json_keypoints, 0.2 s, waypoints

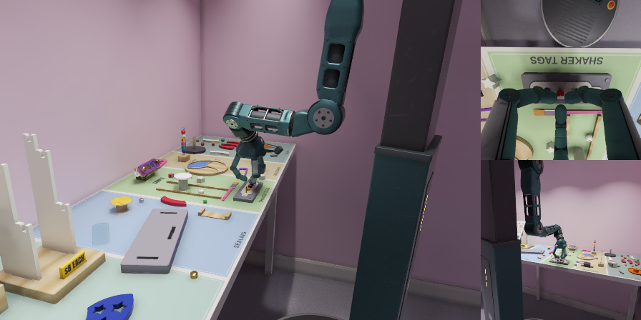R 337 -12 35, 0 0 -100, 18 98 0, 15, tips 0 -15 137, 13 8 137, -14 8 137. Base. Camera -215 845 428, 54 -79 -30, -82 -58 3
{"arm": {"points": [336.6, -11.5, 155.1, 334.1, -28.6, 35.1, 340.2, 5.4, 35.1], "thumb": [0.0, -15.4, 136.6], "index": [13.3, 7.7, 136.6], "middle": [-13.9, 8.0, 136.7]}, "base": [0.0, 0.0, 0.000]}

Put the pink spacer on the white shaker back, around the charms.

{"arm": {"points": [336.7, -11.4, 164.5, 334.1, -28.6, 44.5, 340.2, 5.4, 44.4], "thumb": [0.0, -15.3, 136.6], "index": [13.2, 8.1, 136.7], "middle": [-14.0, 7.5, 136.8]}, "base": [0.1, 0.0, 0.000]}
